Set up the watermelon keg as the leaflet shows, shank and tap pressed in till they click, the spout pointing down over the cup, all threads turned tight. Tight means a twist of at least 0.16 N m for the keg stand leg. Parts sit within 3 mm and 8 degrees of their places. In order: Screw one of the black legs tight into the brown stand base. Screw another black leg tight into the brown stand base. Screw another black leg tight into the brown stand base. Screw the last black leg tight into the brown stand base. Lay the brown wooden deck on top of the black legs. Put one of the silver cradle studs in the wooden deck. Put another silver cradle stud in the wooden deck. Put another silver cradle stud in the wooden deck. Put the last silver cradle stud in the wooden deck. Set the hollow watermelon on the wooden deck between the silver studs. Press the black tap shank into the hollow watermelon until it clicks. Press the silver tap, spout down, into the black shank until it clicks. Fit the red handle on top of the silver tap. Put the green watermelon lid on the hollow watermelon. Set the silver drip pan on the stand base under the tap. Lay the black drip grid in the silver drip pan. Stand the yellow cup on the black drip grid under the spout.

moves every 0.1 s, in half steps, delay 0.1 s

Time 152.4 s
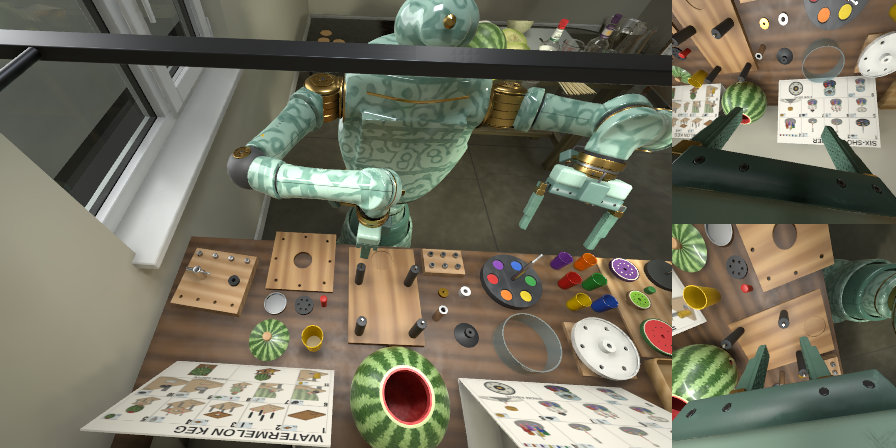C555 R520660342501600500518500598044e453618367 L608624327480586453592500461110e677605386

R500466500e502456510 L500466500e495462504
R499478498e502468508 L500478500502500499500e497472503
R500492500502500499500e502486504
L499498498
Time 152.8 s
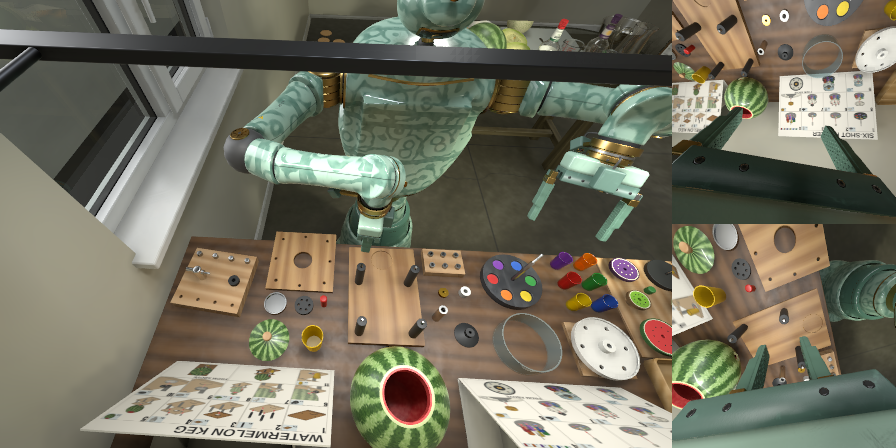C555 R520653342501600500518500598044e453608370 L608617327480587454592500461110e676596387

hold
hold
hold
R485508507500490500540
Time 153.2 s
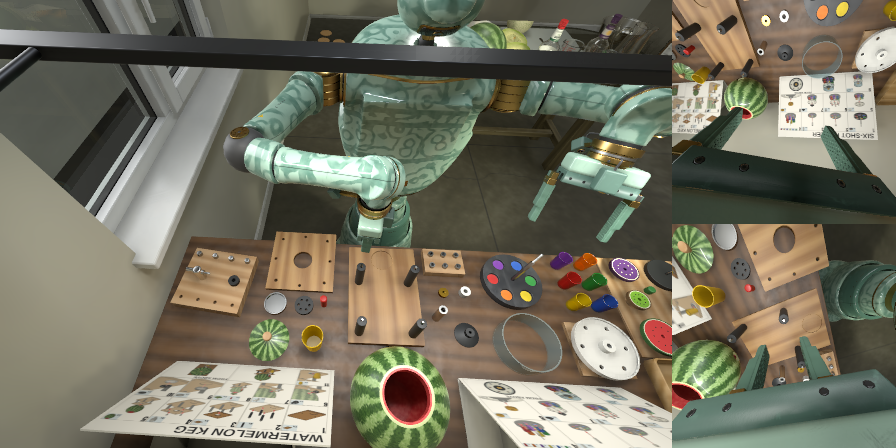C555 R520653341501600501518499598044e453608370 L608617327481587454592500461110e676597387

R470522512500476500540
R452540520500462500538
R438552524500452500500
R430556526501446502500
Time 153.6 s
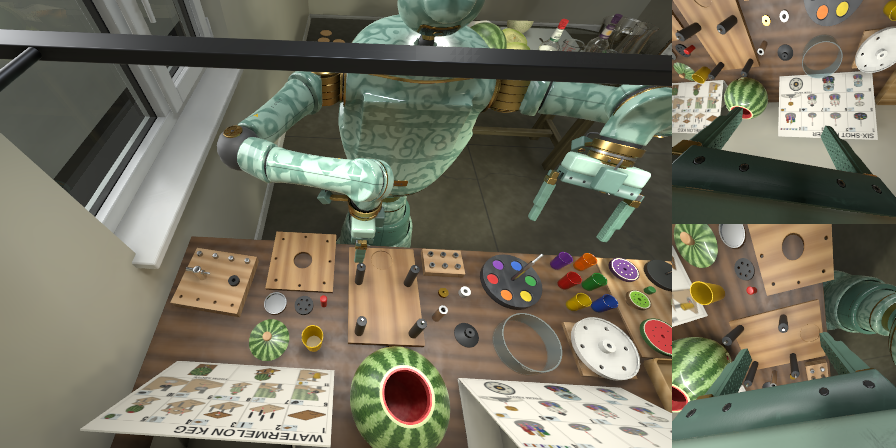C555 R512660344501600501496499600096e444611376 L608617327480587454592500461110e676597387

R428558529501442502500
R428560529500442500500 L501500502
R428560529500444500500
R427558527500444500500
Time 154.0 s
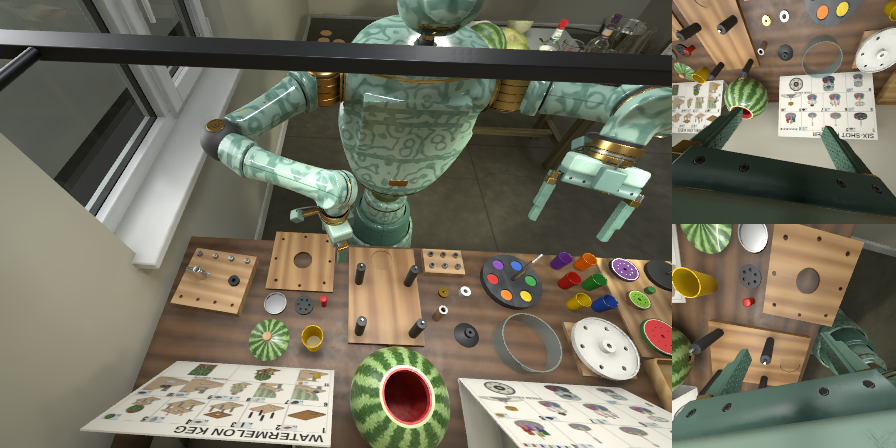C555 R496673350500600500454500589096e431615388 L608617327480587454592500461110e676597387

R429560527501442502500
R429560527501442502500
R427560527500442500500
R427558527500442500500
